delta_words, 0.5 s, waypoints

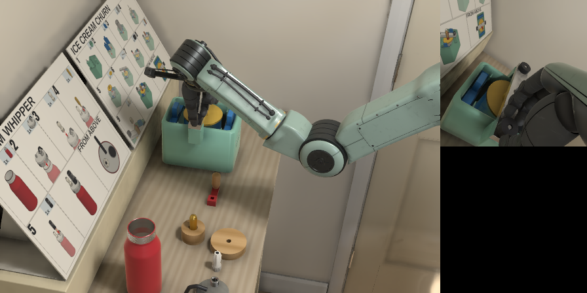R -24 875 1283, 0 100 2, 26 -2 97, 25, tips 18 33 149, 31 78 149, 8 76 149, -13 51 67. Camera 1068, 2 60 80, 100 -4 0

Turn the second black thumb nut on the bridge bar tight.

R away 1 ccw 7 open 5t501497499i500502500m500504500r500500500
